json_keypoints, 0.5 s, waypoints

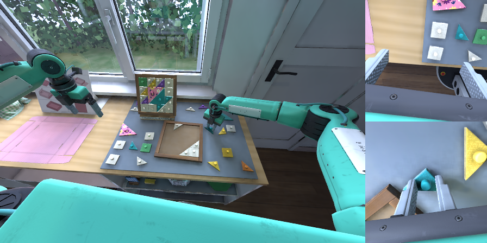R 635 -90 791, 0 0 -100, -46 -89 0, 28. L 441 480 1029, 0 0 -100, 0 -100 0, 110. Base. Head 9 49. Camera 132 14 1401, 65 10 -75, 15 -99 0
{"right": {"points": [634.7, -90.7, 910.9, 645.8, -69.1, 790.9, 623.4, -111.8, 790.9]}, "left": {"points": [441.5, 480.8, 1148.7, 441.1, 415.4, 1029.0, 440.8, 545.4, 1028.5]}, "base": [0.0, 0.0, 0.000], "head": [0.155, 0.849]}

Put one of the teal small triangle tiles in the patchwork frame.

{"right": {"points": [634.5, -90.1, 910.7, 641.0, -77.3, 790.7, 627.9, -102.3, 790.7]}, "left": {"points": [441.5, 480.7, 1148.7, 441.0, 415.4, 1028.9, 440.7, 545.4, 1028.6]}, "base": [0.1, 0.2, 0.000]}
